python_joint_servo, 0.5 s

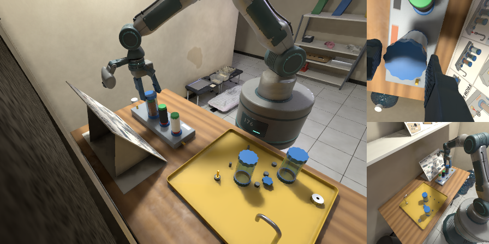R joints 30 38 82 0 60 61, 574 -317 161, -1 0 -100, 100 -1 -1, 63. Torso joints 142. Base. Camera 857 328 569, -47 -61 -64, -77 63 -4
arm.servo_j([0.525, 0.664, 1.424, -0.007, 1.055, 1.058])
arm.gripper.move(0.063)
torso.move(0.142)
base.move(0.000, 0.000, 0.000)

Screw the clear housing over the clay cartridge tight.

arm.servo_j([0.502, 0.593, 1.552, -0.002, 0.999, -0.101])
